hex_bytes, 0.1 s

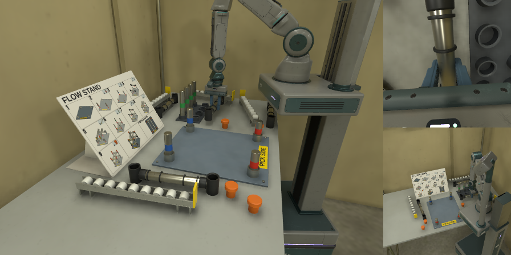R 126 429 1153, 0 100 0, -93 0 36, 27. Base. Camera 1227, 0 43 90, 100 0 0

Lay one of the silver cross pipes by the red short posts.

9467A3786800800800FF0800800800
